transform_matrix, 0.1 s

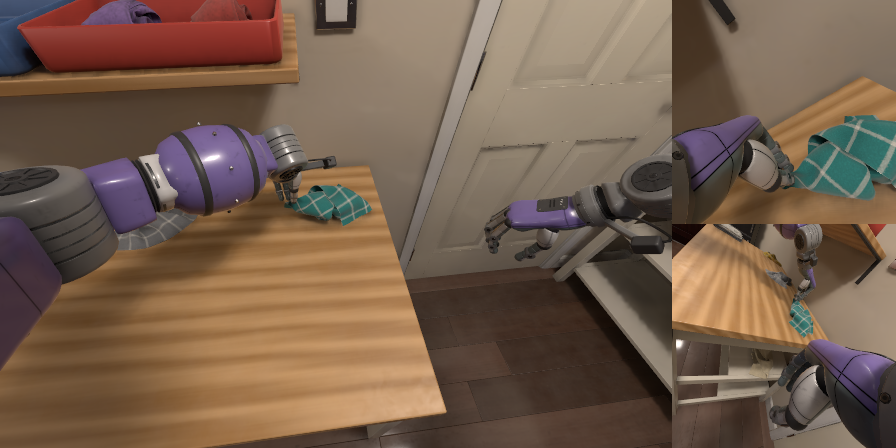R 441 -372 882, -1 0 -100, 58 82 0, 29, tips 15 25 124, 21 69 125, 4 69 125, -12 70 121. L 659 46 865, 2 1 -100, -98 -17 -2, 0, tips 15 -38 125, 20 -52 126, 4 -48 125, -12 -47 122. Base. Head -6 49. Camera 161 -8 1319, 66 -7 -75, -10 -99 0
right matrix: -0.817 0.577 -0.005 0.441 0.577 0.817 0.002 -0.372 0.005 -0.002 -1.000 0.882; gripper: 0.029; thumb: 0.015 0.025 0.124; index: 0.021 0.069 0.125; middle: 0.004 0.069 0.125; ring: -0.012 0.070 0.121
left matrix: 0.173 -0.985 0.018 0.659 -0.985 -0.173 0.008 0.046 -0.004 -0.019 -1.000 0.865; gripper: 0.000; thumb: 0.015 -0.038 0.125; index: 0.020 -0.052 0.126; middle: 0.004 -0.048 0.125; ring: -0.012 -0.047 0.122
base: 0.000 0.000 0.000
head: -0.101 0.850

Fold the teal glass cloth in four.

right matrix: -0.817 0.577 -0.006 0.441 0.577 0.817 0.001 -0.371 0.005 -0.002 -1.000 0.882; middle: 0.004 0.070 0.125
left matrix: 0.173 -0.985 0.016 0.658 -0.985 -0.173 0.007 0.048 -0.004 -0.017 -1.000 0.868; thumb: 0.019 -0.069 0.111; index: 0.019 -0.031 0.117; middle: 0.005 -0.042 0.121
head: -0.100 0.848
